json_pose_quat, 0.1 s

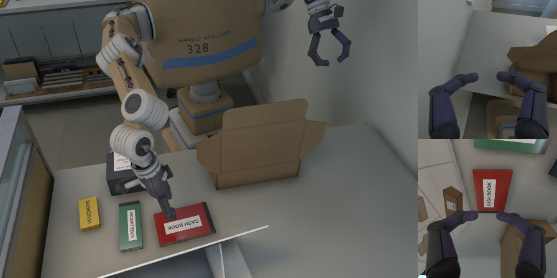R 560 -343 112, 5 25 -97, -98 20 0, 30, tips 0 -24 130, 0 23 131. L 450 199 303, 65 -1 -76, -2 -100 0, 30, tips 0 24 130, 0 -23 130. Base. Camera 1102 -479 832, -67 30 -67, 42 91 -2
{"right": {"position": [0.560, -0.343, 0.112], "rotation": [0.100, -0.627, 0.768, 0.082], "gripper": 0.030, "thumb": [0.000, -0.024, 0.130], "index": [0.000, 0.023, 0.131]}, "left": {"position": [0.450, 0.199, 0.303], "rotation": [0.002, 0.937, -0.008, 0.348], "gripper": 0.030, "thumb": [0.000, 0.024, 0.130], "index": [0.000, -0.023, 0.130]}, "base": [0.000, 0.000, 0.000]}

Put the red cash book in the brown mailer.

{"right": {"rotation": [0.100, -0.627, 0.769, 0.082], "gripper": 0.031, "thumb": [0.000, -0.025, 0.130], "index": [0.000, 0.024, 0.130]}, "base": [0.001, -0.008, 0.037]}
